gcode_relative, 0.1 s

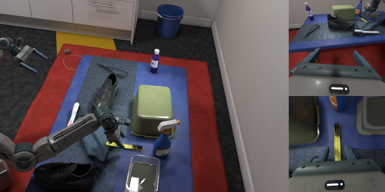R 710 -585 46, 38 -22 -90, -68 -73 -10, 50. L 623 73 128, 54 -70 -46, -82 -57 -9, 110. Camera 144 -1233 1132, 53 51 -67, 75 -65 10

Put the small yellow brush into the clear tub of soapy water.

T1 G91 G1 X0.7 Y-0.8 Z-5.8
